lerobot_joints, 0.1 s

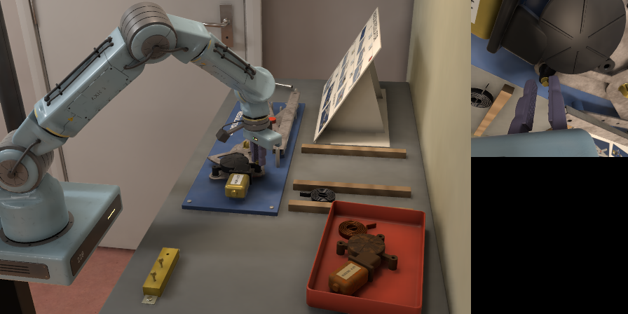R joints -11 44 31 94 -43 58 -12, 534 283 53, 0 1 -100, -76 65 0, 17. Torso joints 572. Base. Camera 768 -1007 727, -19 87 -46, 98 20 -4
{"j1.pos": -11.1, "j2.pos": 44.3, "j3.pos": 30.7, "j4.pos": 93.7, "j5.pos": -43.0, "j6.pos": 57.9, "j7.pos": -12.3, "grip.pos": 24, "t1.pos": 572.5, "forward.pos": 0.0, "left.pos": 0.0, "turn_left.pos": 0.0}

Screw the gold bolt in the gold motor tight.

{"j1.pos": -11.1, "j2.pos": 44.1, "j3.pos": 30.7, "j4.pos": 93.7, "j5.pos": -43.0, "j6.pos": 58.1, "j7.pos": -12.5, "grip.pos": 27, "t1.pos": 572.5, "forward.pos": 0.0, "left.pos": 0.0, "turn_left.pos": 0.0}
